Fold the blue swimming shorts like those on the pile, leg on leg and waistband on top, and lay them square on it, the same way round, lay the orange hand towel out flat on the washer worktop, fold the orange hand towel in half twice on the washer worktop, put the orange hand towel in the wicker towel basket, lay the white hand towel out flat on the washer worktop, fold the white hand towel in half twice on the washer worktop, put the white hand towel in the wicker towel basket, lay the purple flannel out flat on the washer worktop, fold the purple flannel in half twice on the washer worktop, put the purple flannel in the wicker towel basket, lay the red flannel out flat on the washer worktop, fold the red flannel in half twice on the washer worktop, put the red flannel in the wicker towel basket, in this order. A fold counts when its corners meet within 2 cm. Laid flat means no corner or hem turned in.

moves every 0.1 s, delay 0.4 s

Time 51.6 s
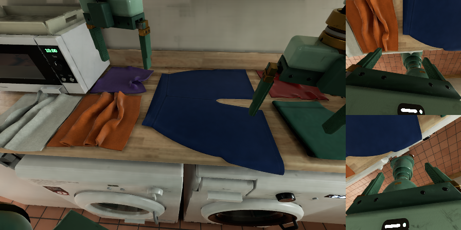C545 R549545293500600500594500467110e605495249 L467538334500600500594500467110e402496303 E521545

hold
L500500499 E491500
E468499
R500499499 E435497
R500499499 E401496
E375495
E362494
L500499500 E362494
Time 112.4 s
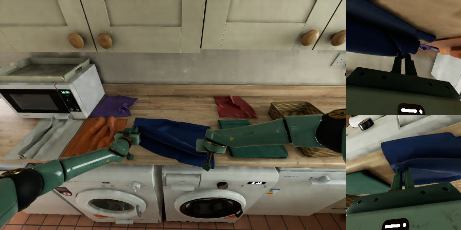C540 R536641353504590544400500509008e586551302 L444639387508534593400500509011e405584283 E500540

hold
hold
R499500499500500500525 L500500499500500500526
hold
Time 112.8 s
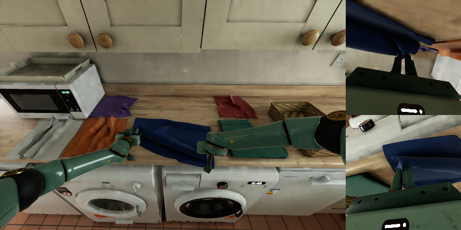C540 R537643352504589544400500509025e586553301 L444641387508536593400500509025e406584283 E500540

hold
hold
hold
hold
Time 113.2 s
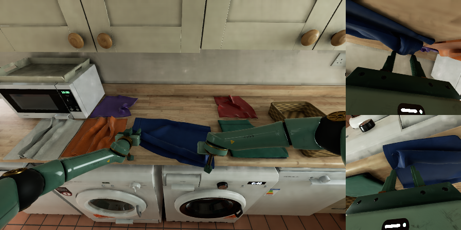C540 R537643352504589544400500509050e586553301 L444641387508536593400500509051e406584283 E500540

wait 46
R500497497 L500497496499500500500
R500493492499500500500 L500493490497500500500
R501488488498500500500 L499489484495500501500
R501484486497500500500 L497485480494500501500
R503482488497500500500 L496483482492500501500
R505481493496500501500 L496481489489500501500
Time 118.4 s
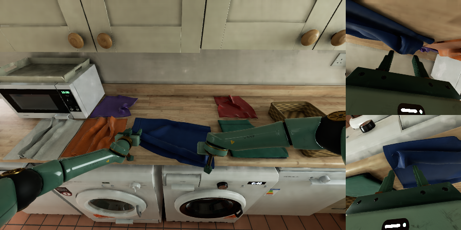C540 R537642351504590544400500509050e587552301 L444640385508538592400500509051e403583283 E500540

R508480497496500501500 L496481494487500501500
R509478499496500500500 L494480496486500501500
R510477500495500500500 L490479497486501501500
R511476502495500501500e510480495 L487477499486501502500
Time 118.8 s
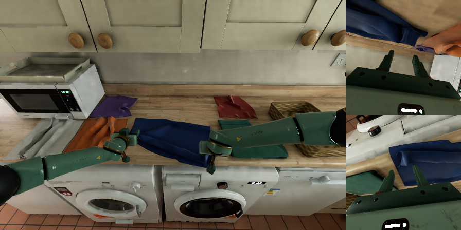C540 R538635346504592540400500509050e592546300 L442633378507548587400500508051e394575282 E500540

R512476505496500501500 L485477500486500502500
R511479507496500500500 L486479502488500501500
R510483506 L487483502490500501500
R508486506498500500500 L489487502492500501500
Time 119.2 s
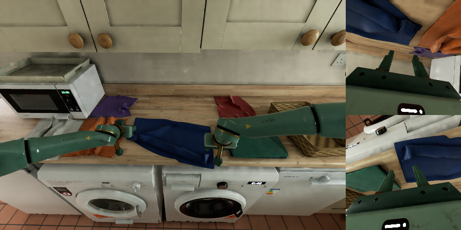C540 R542625346503594534400500509050e596539298 L438624377507565576400500509051e389561286 E500540

R505491504 L493491501495500500500
hold
R501499500
hold
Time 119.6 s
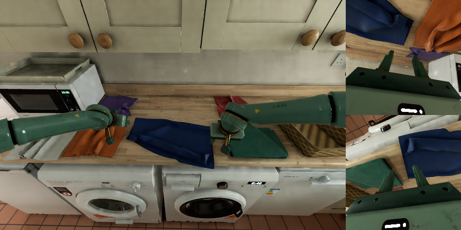C540 R546618349502595530400500508050e598534297 L433617378506575566400500509051e388552288 E500540

hold
hold
hold
R500500499 L501500499
hold
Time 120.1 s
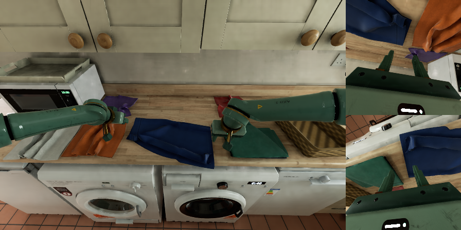C540 R547617350502595530400500508050e599533297 L432616378506576564400500509051e388550288 E500540

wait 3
R498500498499500501500
R494500497498500503500
R489500496498500505500e497500502
R485501494497499507500e497499502
R480501492496499509500e498500501 Le501496502
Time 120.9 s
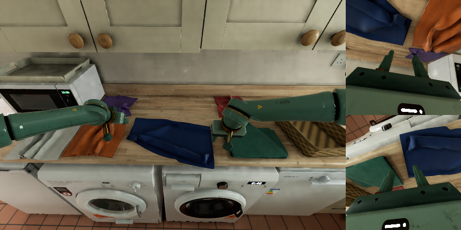C540 R547617349502596529400499508050e599534297 L432616378506576564400500509051e388551288 E500540

R475499490495499511500e497502502
R470497489494499513500e497503502
R467496489494499516500e497502502
R463493490494500518500e497503502
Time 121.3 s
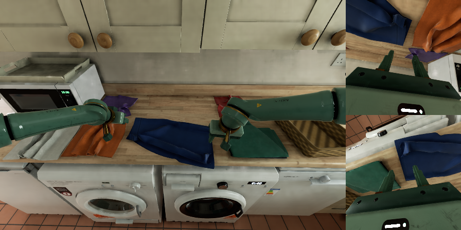C540 R541617347492597525401490508050e598533297 L432616378506576564400500509051e388550288 E500540

R459489490493501520500e497504502
R456485490493502522500e497504502
R455481493493503523500e497505502
R454476496494505524500e495505503
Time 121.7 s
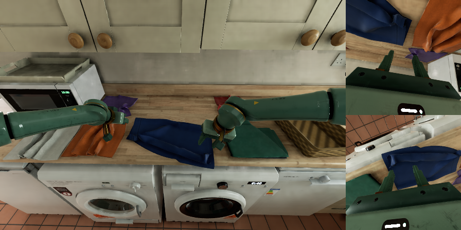C540 R527616342471594516405470509050e597534298 L432616378506576564400500509051e388550288 E500540

R454471500494508526500e495504503
R456466504494510527500e496503502
R460463509494512527500e498506501
R465461515494515526500e495507503
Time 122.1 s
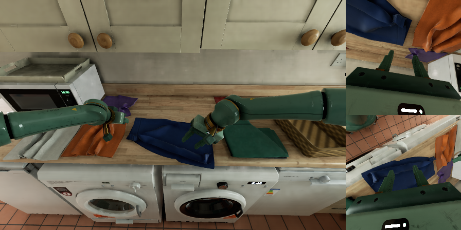C540 R508608339443582508420442518050e595536299 L432616378506576564400500509051e388549288 E500540

R471462521494517525500e496507502
R477462527493520524500e494507503
R485466531492522522500e494507503
R493472534491524520500
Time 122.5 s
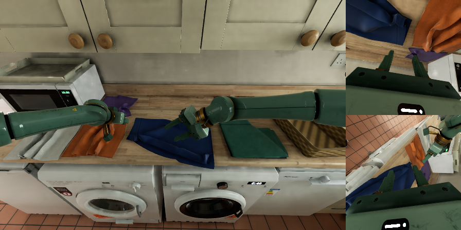C540 R490593343418556514452420536050e592537300 L432616378506576564400500509051e388550288 E500540

R500478536490526517500
R506487536488527514500e495506502
R511496533486527511500e493507503
R515505529484526507500e493507503
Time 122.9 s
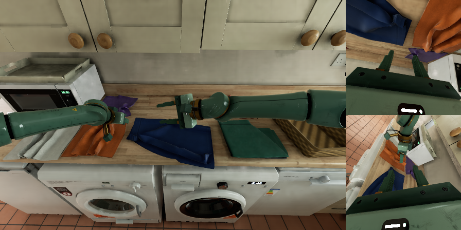C540 R483579356412532536493417555050e590540301 L432616378506576564400500509051e388550288 E500540

R518513523482525504500e494507502
R520521516480524501500e494507502
R520526508479522499500e494506502
R518531499477519497500e492505503
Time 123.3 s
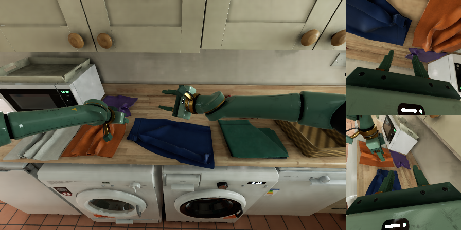C540 R487576370426529561529432567050e587542302 L432616378506576564400500509051e388549288 E500540

R516532492477516495500e493504502
R515532485477512492500e492502503
R513529479478508489500e492500503
R512526474479505487500e490498504
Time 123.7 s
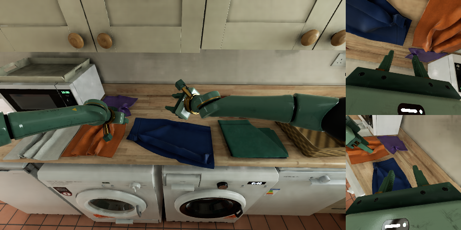C540 R495587374448550569551454572050e585544303 L432616378506576564400500509051e388549288 E500540

R511521471480502485500e489495504
R511517470481498485500e489494504
R510513469482496485500e491494503
R509509469483495486500e490494503
